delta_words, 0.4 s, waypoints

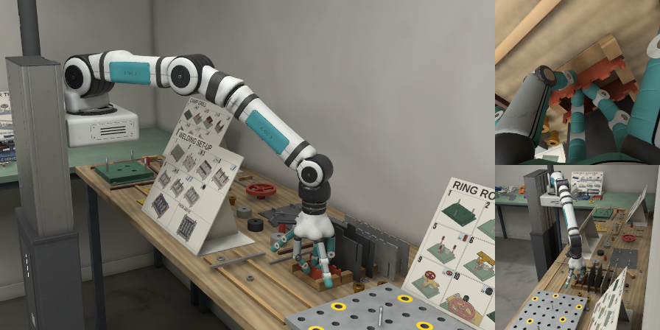R 165 619 1264, 0 100 0, 85 0 52, 12, tips 0 -14 147, 113 -37 129, 8 12 147, -8 12 147, -110 -35 132. Base. Camera 654, 0 27 96, 100 -1 0

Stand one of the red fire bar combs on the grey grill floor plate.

R close 12t500508500i500500499m495493500r505493500l497499497
